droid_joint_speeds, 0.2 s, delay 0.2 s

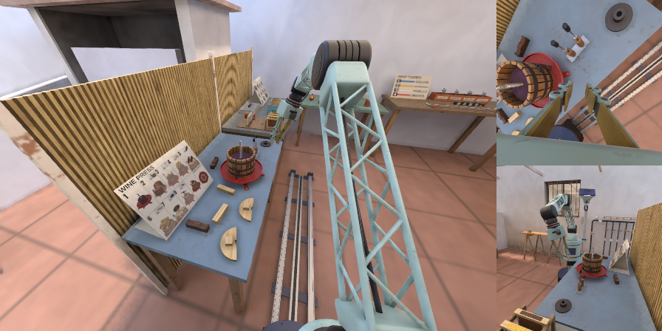R joints 11 53 60 19 71 -31, 1009 -86 949, 0 32 -95, 22 -92 -31, 35. Torso joints 37. Base. Head -6 38. Camera 67 200 1480, 79 -9 -61, -11 -99 0

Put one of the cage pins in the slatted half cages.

[-0.37, -0.10, 0.11, -0.82, -0.53, 1.35, 0.80, 0.000, 0.000, 0.000, 0.00, 0.00, 0.00]
